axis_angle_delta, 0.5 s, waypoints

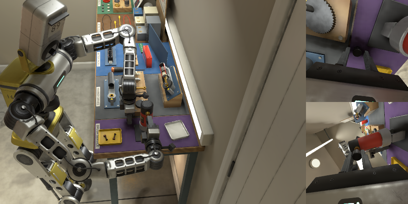R 497 1 165, -32 95 0, -8 -3 -100, 25. L 374 128 26, 0 0 -100, 31 -95 0, 42. Base. Camera 646 -914 1144, -11 72 -68, 98 19 4

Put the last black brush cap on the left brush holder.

right position: 0.0 0.0 0.0; gripper: 0.1
left position: 0.0 0.0 -1.0; rotation: -0.17 -0.98 -0.13 0.1; gripper: 0.2
base: 0.0 0.0 0.0
